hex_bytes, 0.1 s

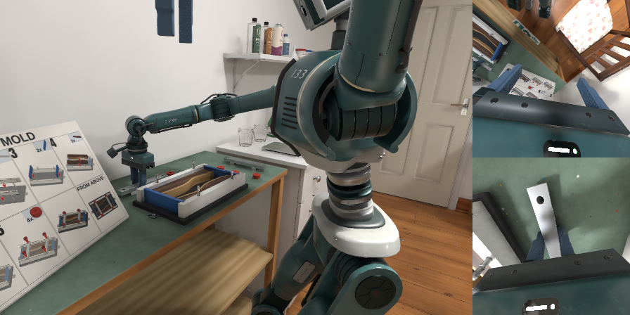R -316 404 972, 0 100 0, -84 0 54, 26. L -88 -46 473, 0 100 0, -4 0 -100, 110. Base. Camera 1262, 1 28 96, 100 -4 0

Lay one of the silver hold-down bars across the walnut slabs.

7FF8007D0800800800FE5800800800800800800000800800800
